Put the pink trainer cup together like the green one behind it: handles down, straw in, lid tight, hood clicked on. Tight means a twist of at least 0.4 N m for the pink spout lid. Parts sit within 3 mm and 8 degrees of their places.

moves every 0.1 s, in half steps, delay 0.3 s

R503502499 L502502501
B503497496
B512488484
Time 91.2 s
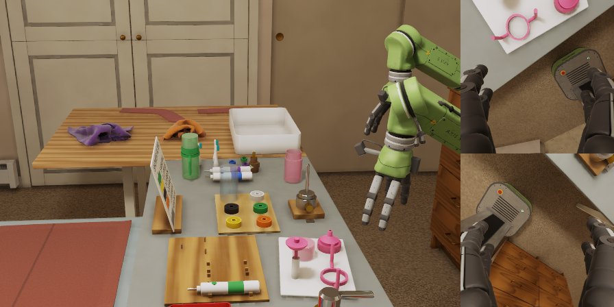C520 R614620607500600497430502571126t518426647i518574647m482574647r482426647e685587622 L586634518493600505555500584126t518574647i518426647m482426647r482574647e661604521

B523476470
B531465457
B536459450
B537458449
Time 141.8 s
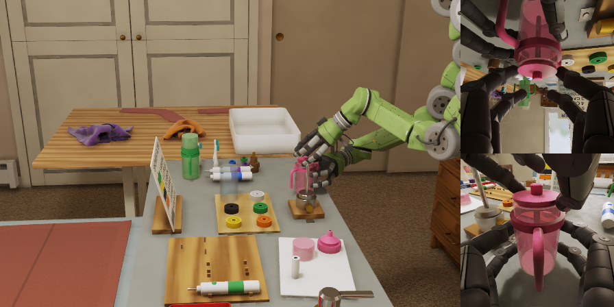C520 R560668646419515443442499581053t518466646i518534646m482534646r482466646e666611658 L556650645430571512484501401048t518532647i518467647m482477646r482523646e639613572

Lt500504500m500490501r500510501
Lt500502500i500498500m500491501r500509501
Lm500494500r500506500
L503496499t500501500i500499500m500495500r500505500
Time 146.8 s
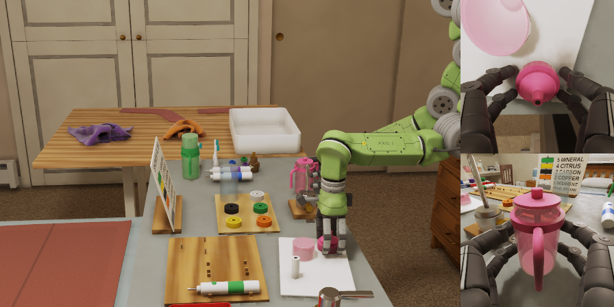C520 R560668646419516443442499581053t518466646i518534646m482534646r482466646e666611658 L564675554500600500497500600050t518533647i518466647m482466647r482534647e640607562

Lt500488497i500517496m500517496r500483496
Lt500476491i500536486m500536486r500464486
Lt500466485i500549475m500548476r500452476
Lt500468485i500547476r500454476
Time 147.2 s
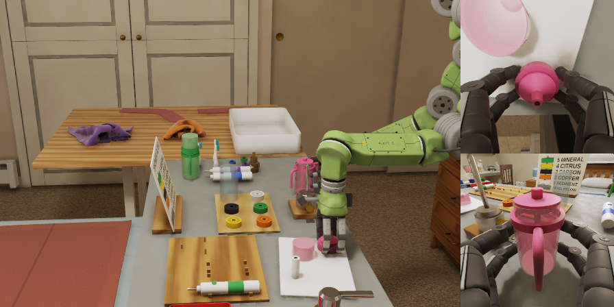C520 R560668646419515443442499581053t518466646i518534646m482534646r482466646e666611658 L564675554500600500497500600045t518529647i518469647m482469647r482531647e640607562

Lr500455477
Lt499469486
hold
L502496501
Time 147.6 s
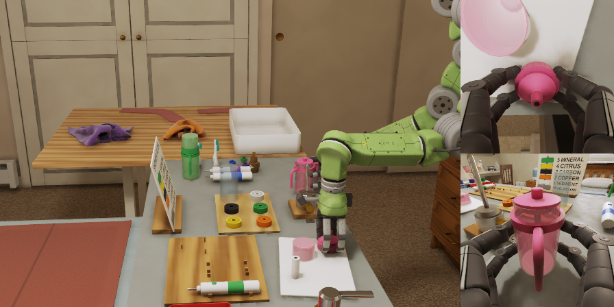C520 R560668646419515443442499581053t518466646i518534646m482534646r482466646e666611658 L564675554500600500497500600040t520527646i518471646m482471646r482528646e640607562

L501464503500502500500
L501428510e502490501
L500402526502506501500
L501394539503510502500
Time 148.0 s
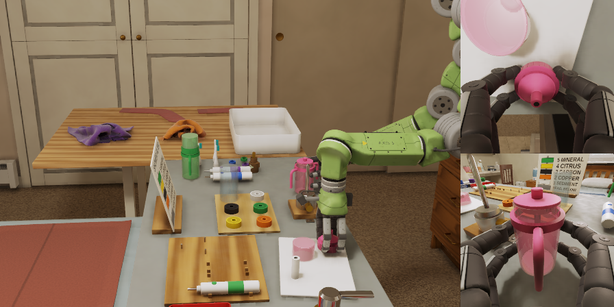C520 R560668646419515443442499581053t518466646i518534646m482534646r482466646e666611658 L564672554500600500498500600040t520527646i518471646m482471646r482528646e640606562

L499390545505512503500
L500390548505514503500
L498392551502514504500
L499400554502512504500
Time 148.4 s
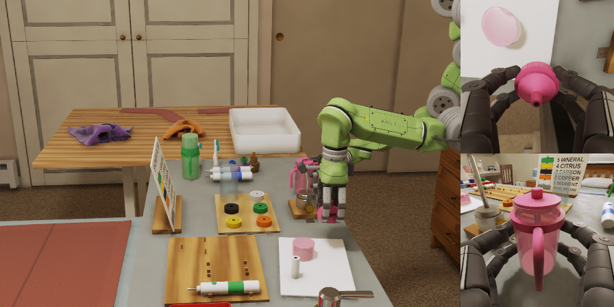C520 R560668646419515443442499581053t518466646i518534646m482534646r482466646e666611658 L564651561498600502504498600040t520527646i518471646m482471646r482528646e641601563

Re503500499 L499414564503512502500e488442504
L499430575505514503500
L497450589505514503500
L498470599505512503500
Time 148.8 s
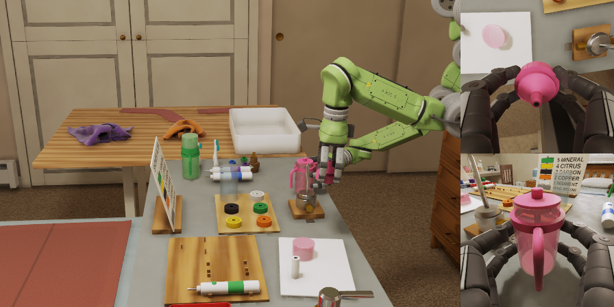C520 R560668646419515443442499581053t518466646i518534646m482534646r482466646e667611658 L563630573494600504513497599040t520527646i518471646m482471646r482528646e639592563

L498486610504512505500
L498496618504512505500
L497502619504512505500e466500530
Re501498498 L497506619504514505500
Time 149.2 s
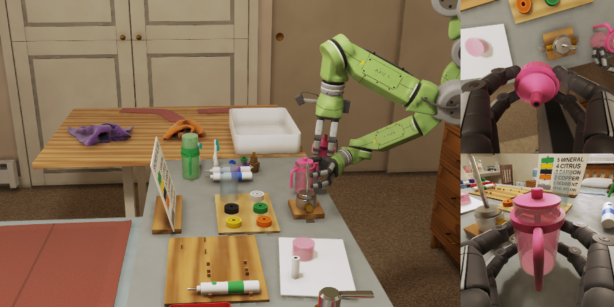C520 R560668646419515443442499581053t518466646i518534646m482534646r482466646e667611658 L562622593492599506522496597040t520527646i518471646m482471646r482528646e636586566

L495520614504514505500
L497534608504512505500t498470487i501546476m501546476r501456477
L498556599504512505500i501546476m501546476r501456477
L497570589505512508500i501546476m501545477r501456478
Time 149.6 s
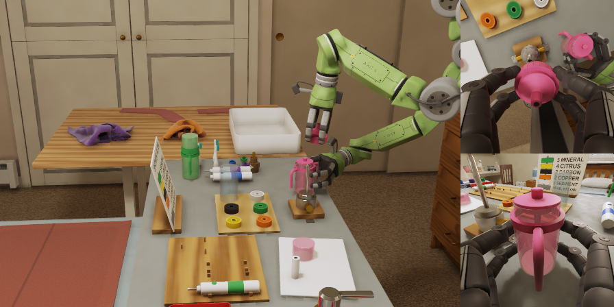C520 R560668646419515443442499581053t518466646i518534646m482534646r482466646e667611658 L561623618490599508532495595040t520527646i518471646m482471646r482528646e629586573

L497582582505512508500i501546476m501545477r501456478
L498586573504512505500i501546476m501546477r501456478
L499580545502508504500i501546476m502546477r502456478
L499564516i502546476m502546477r502456478
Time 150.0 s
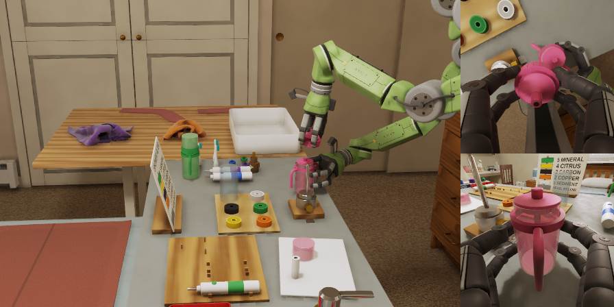C520 R560668646419515443442499581053t518466646i518534646m482534646r482466646e667611658 L560636638487599511540495592040t519527646i518471646m482471646r482528646e625591580

L500538500i502546476m502546477r502456478
Ri500459485m500459485r500542483 L501516498i502546476m502546477r502456478
Li502546476m502546477r502456478
L501502498502500501500i502546476m502546477r502456478
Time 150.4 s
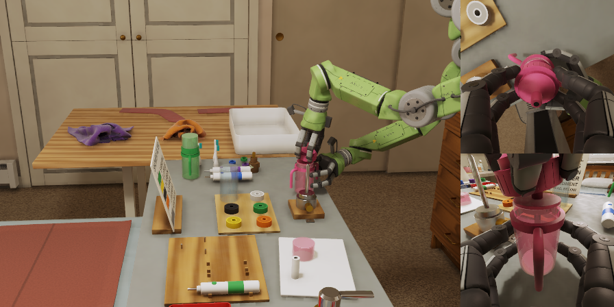C520 R560668646420515443442499581053t519466646i518534646m482534646r482466646e667611658 L560649644486598512543495590040t519527646i518471646m482471646r482528646e624595583

Li502546476m502546477r502456478
Li502546476m502546477r502456478
Li502546476m502546477r502456478
L501504498i502546476m502546477r502456478
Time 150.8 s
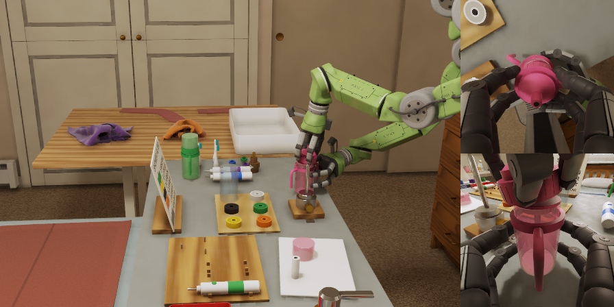C520 R560668646420515443442499581053t518466646i518534646m482534646r482466646e666611658 L560649644486598513543495590040t519527646i518471646m482471646r482528646e624595582

L501508498i502546476m502546477r502456478
L503510499i502546476m502546477r502456478
L503510499i502546476m502546477r502456478
L500508500i502546476m502546477r502456478
L496504502498500499500i502546476m502546477r502456478
L495502504i502546476m502546477r502456478
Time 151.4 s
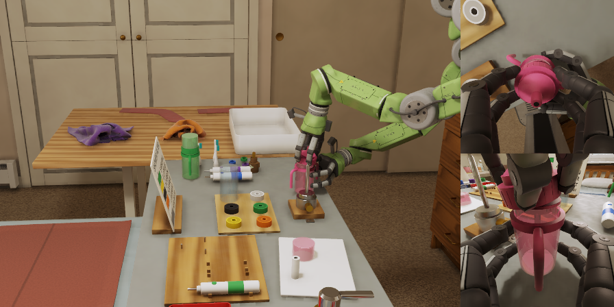C520 R560668646420515443442499581053t518466646i518534646m482534646r482466646e666611658 L560651644486598513543495590040t519527646i518471646m482471646r482528646e624596582

L497502505498500499500i502546476m502546477r502456478
L499504502494500494500i502546476m502546477r502456478
L499502502492500490500i502546476m502546477r502456478
L496502502489500488500i502546476m502546477r502456478
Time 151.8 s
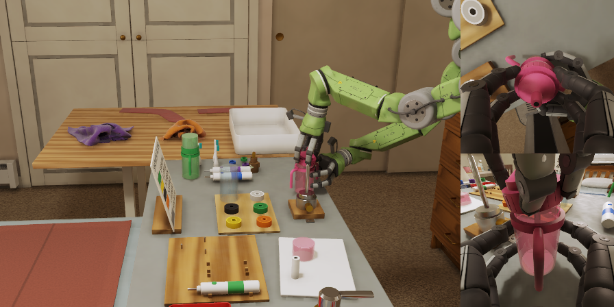C520 R560668646419515443442499581053t519466646i518534646m482534646r482466646e666611658 L559652644486598512543495590040t519527646i518471646m482471646r482528646e623595584

L499504502490500486500i502546476m502546477r502456478
L499506502490500486500i502546476m502546477r502456478
L500510500490500489500i502546476m502546477r502456478
Li502546476m502546477r502456478
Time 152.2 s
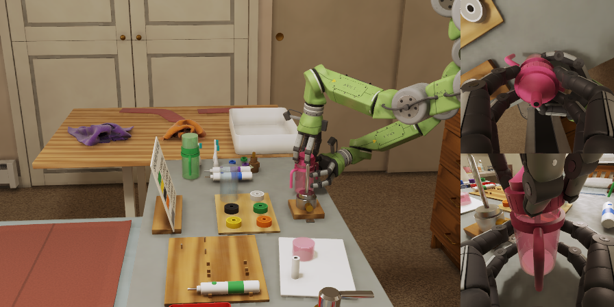C520 R560668646419515443442499581052t519466646i518534646m482534646r482466646e666611658 L559652645494600505543498590040t519527646i518471646m482471646r482528646e618592589

Li502546476m502546477r502456478
Li502546476m502546477r502456478
Li502546476m502546477r502456478
Li502546476m502546477r502456478
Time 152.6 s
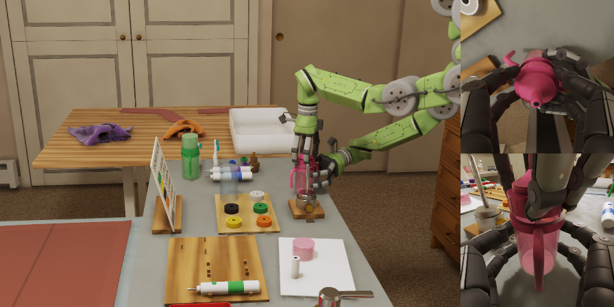C520 R560668646420515443442499581052t518466646i518534646m482534646r482466646e667611658 L559653645500600500543500590040t519527646i518471646m482471646r482528646e615590591

Li502546476m502546477r502456478
L501502498500526500500i502546476m502546477r502456478
L501502498500574500500i502546476m502546477r502456478e499512502
Re500496500 L501502498500608500500i502546476m502546477r502456478
L502502497500620500500i502546476m502546477r502456478
Re497492501 L501502498500622500500i502546476m502546477r502456478e500514500
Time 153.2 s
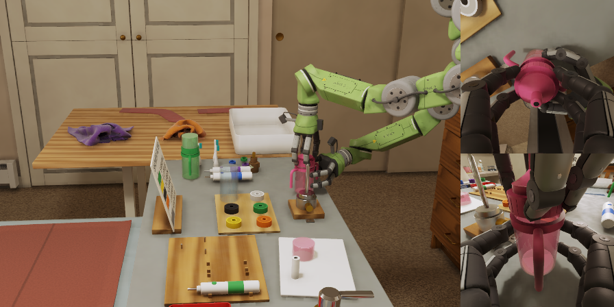C520 R560668646419515443442499581052t518466646i518534646m482534646r482466646e667612658 L559653645500600500562500578040t519527646i518471646m482471646r482528646e615591591

L501502498500622500500i502546476m502546477r503456478
L501502498500622500500i502546476m503546477r503456478
L501502498500622500500i503546476m503546477r503456478
L501502498500622500500i503546476m503546477r503456478
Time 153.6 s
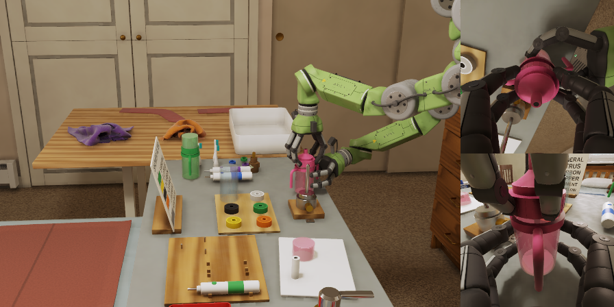C520 R560668646419515443442499581052t518466646i518534646m482534646r482466646e666611658 L559653645500600500599500513040t519527646i518471646m482471646r482528646e614594591

L501502498500620500500i503546476m503546477r503456478
L501502498500622500500i503546476m503546477r503456478
L501502498500622500500i503546476m503546476r503456477
L501502498500622500500i503546476m503546476r503456477
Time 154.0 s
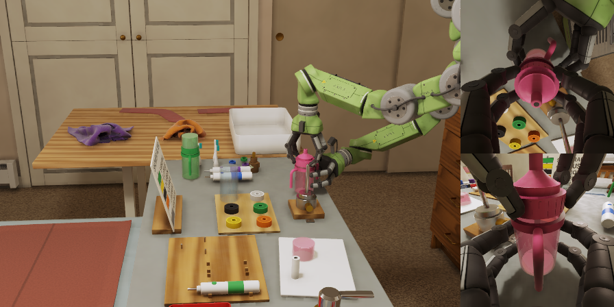C520 R560668646419515443442499581052t518466646i518534646m482534646r482466646e666611658 L559653645500600500566500425040t519527646i518471646m482471646r482528646e614596591

Re500498500 L503502499500622500500i503546476m503546476r503456477e498514503
L503502499500622500500i503546476m503546477r503456478
L501502498500622500500i503546476m503546477r503456478
L501502498500622500500i503546476m503546476r503456477
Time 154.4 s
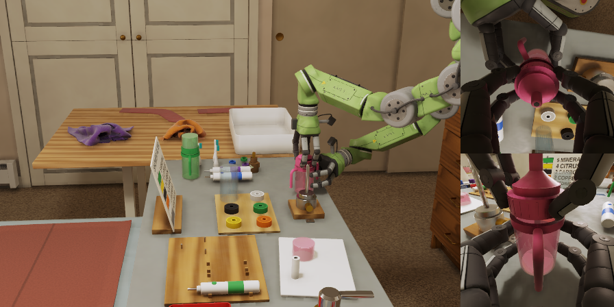C520 R560668646419515443442499581052t518466646i518534646m482534646r482466646e666611658 L559654645500600500495500400040t519527646i518471646m482471646r482528646e614598591

L501502498500622500500i503546476m503546476r503456477
L503502499500622500500i503546476m503546476r503456477
L503502499499622502500i503546476m503546477r503456478
L503502499499622502500i503546476m503546477r503456478
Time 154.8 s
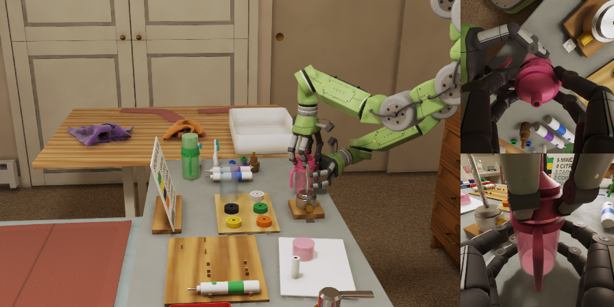C520 R560668646419515443442499581052t518466646i518534646m482534646r482466646e666611658 L559654645501600500414501449040t519527646i518471646m482471646r482528646e614600592

L501502498500622500500i503546476m503546476r503456477
L501502498500622500500i503546476m503546476r503456477
L501502498500622500500i503546476m503546476r503456478
L503502499500622500500t498470488i503546476m503546477r503456478
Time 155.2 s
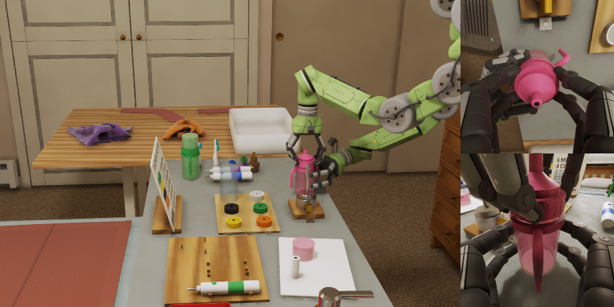C520 R560668646419515443442499581052t518466646i518534646m482534646r482466646e666611658 L559654645500600500403500523040t519527646i518471646m482471646r482528646e614601592

L504502498500622500500i503546476m503546477r503456478
L502502497502594501500i503546476m503546476r503456478
L501502498500550500500i503546476m503546476r503456477
Li503546476m503546476r503456477
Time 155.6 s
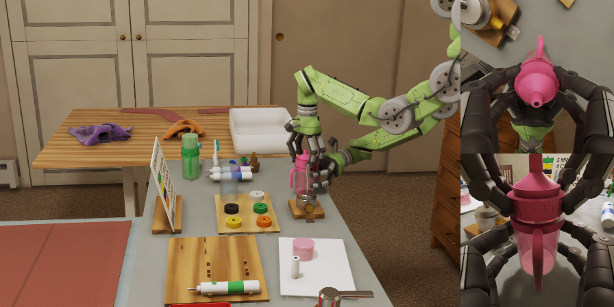C520 R560668646419515443442499581052t518466646i518534646m482534646r482466646e666611658 L559654645500600500456500590040t519528646i518471646m482471646r482528646e614603592

Li503546476m503546476r503456478
Li503546476m503546476r503456478
Rt500534487i500452479m500452478r500548477 Lt499484495i502526491m502526491r502475492
Rt500535486i500451477m500451476r500550475 Lt500499500i500501500m500501500r500499500
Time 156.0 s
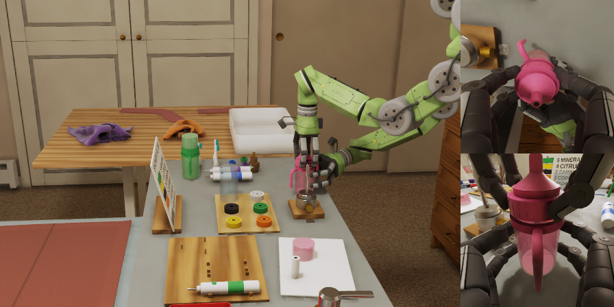C520 R560668646419515443442499581052t518466646i518534646m482534646r482466646e666611658 L559654645500600500487500599041t519528646i518471646m482471646r482528646e614603592

Rt500536486i500450477m500450476 Lt500501500i500499500m500499500r500501500
Lt500501500i500499500m500499500r500501500
Lt500501500i500499500m500499500r500501500
Lt500502500i500498500m500498500r500501500
Lt500505500i500496500m500496500r500504500
Lt499505500i500495500m500495500r500504500
L501502498502500501500m500497500r500504500
L501500498i500498500r500502500
L501500498500474500500t500502500i500499500m500499500r500502500
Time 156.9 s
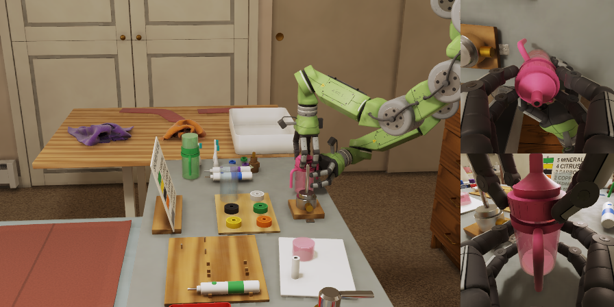C520 R560668646419515443442499581052t519466646i518534646m482534646r482466646e666611658 L559654645500600500487501599051t519533646i518466646m482466646r482533646e614603592

L501498498500428500500i500499500
L503498499500394500500
L503498499500382500500
L501500498500382500500
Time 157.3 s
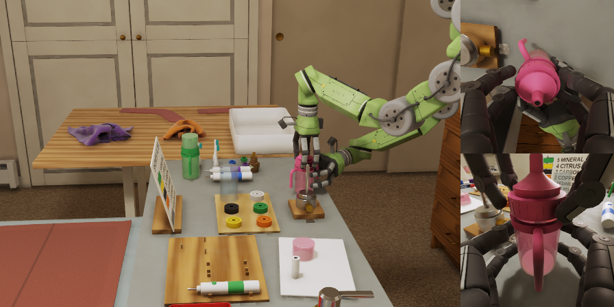C520 R560668646419515443442499581052t519466646i518534646m482534646r482466646e666611658 L559654645500600500474500597057t518536646i518464646m482464646r482536646e614603592

L500502500500382500500
L501502498500380500500
L501502498500380500500
L501500498500380500500
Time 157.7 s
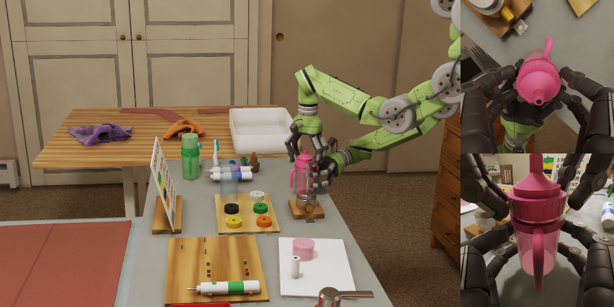C520 R560668646419515443442499581052t519466646i518534646m482534646r482466646e666611658 L559653645500600500411500545058t518537646i518463646m482464646r482537646e614601592

L501502498500382500500
L501500498500380500500
L501500498500380500500
L501502498500382500500
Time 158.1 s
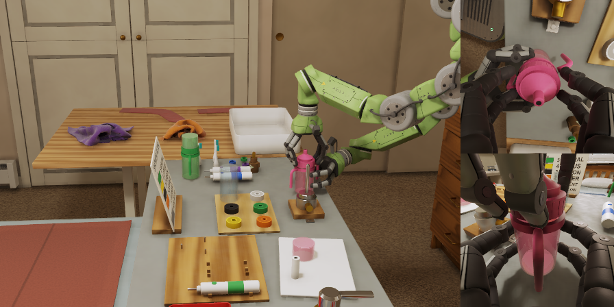C520 R560668646419515443442499581052t519466646i518534646m482534646r482466646e666611658 L559654645500600500408500461058t518537646i518463646m482464646r482537646e614599592

L500502500500382500500
L501502498500380500500
L503500499500380500500
L503500499500382500500
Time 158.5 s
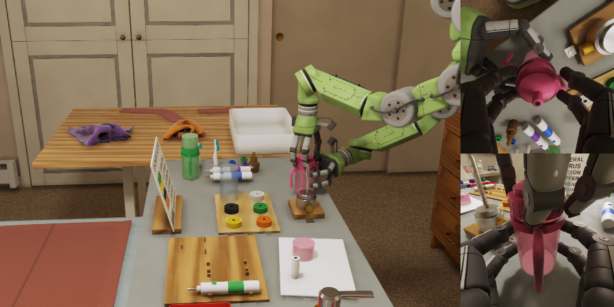C520 R560668646419515443442499581052t519466646i518534646m482534646r482466646e666611658 L559654645500600500470500405058t518537646i518463646m482464646r482537646e614596591

L501502498500382500500
L501502498500380500500t500498500i500504500m500503500r500497500
L501500498500380500500t500490499i500514498m500514498r500486498
L501500498500380500500t500497500i500505500m500505500r500495500
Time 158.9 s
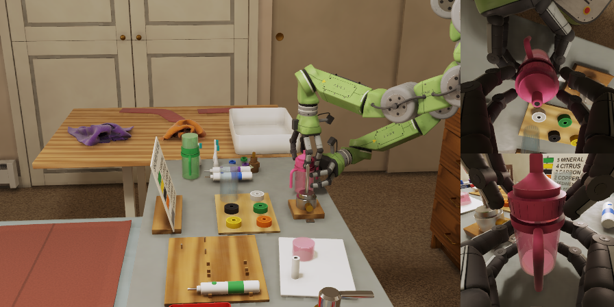C520 R560668646419515443442499581052t519466646i518534646m482534646r482466646e666611658 L559654645500600500561500421058t518537646i518463646m482464646r482537646e615593591

L501502498500382500500t500501501i500498501m500498501r500502501
L502502497500408500500t500495499i500508499m500508499r500492499
L502502497500452500500t500479494i500529490m500529491r500471491
L501502498t500465486i500547477m500547478r500453478
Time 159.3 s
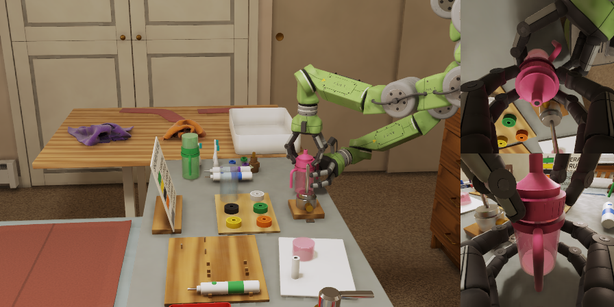C520 R560668646420515443442499581052t519466646i518534646m482534646r482466646e666611658 L559653645500600500599500485047t518532646i518469646m482468646r482531646e614589592

R500502500501500498500 Lt500465484i500551472m500550473r500450473
Lt500466485
R501502498
Li500549473r500452474
